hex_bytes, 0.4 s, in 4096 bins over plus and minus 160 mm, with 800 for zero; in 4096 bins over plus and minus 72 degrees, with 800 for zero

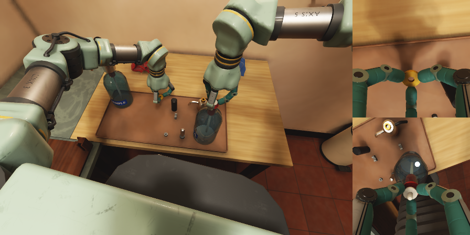R 120 415 329, 0 100 0, 50 0 -86, 23, tips 0 -20 146, 15 10 146, -18 10 147. L -74 608 502, 0 100 1, 95 0 30, 23, tips 0 20 132, 17 -10 132, -17 -10 132. Base. Head 14 57. Camera 1475, 0 84 54, 100 0 0

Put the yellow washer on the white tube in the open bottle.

9947D96458EC7B86597B38006A88029428AC8016D68AB7FA5C693D4DA7FF7F7715F0D80080080080080080080C8007FB800800800800800
